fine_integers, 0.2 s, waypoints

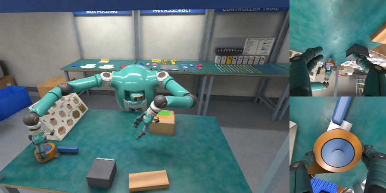R 590 -530 46, 0 1 -100, 92 38 0, 99, tips 0 -58 146, 12 58 147, -12 58 147. L 564 35 171, 5 -58 -82, 97 22 -9, 77, tips 0 48 146, 12 -47 147, -12 -46 147. Base. Camera 1260 92 765, -89 -1 -46, 0 100 -1
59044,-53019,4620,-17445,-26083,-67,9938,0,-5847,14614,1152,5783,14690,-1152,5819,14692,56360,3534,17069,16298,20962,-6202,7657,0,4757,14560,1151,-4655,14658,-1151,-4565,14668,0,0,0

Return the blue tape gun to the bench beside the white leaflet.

59043,-53017,4320,-17445,-26066,-82,8446,0,-3286,14602,1152,3599,14780,-1151,3630,14789,56330,3554,17079,16297,20959,-6203,7636,0,4776,14578,1151,-4652,14659,-1152,-4561,14657,4,5,0
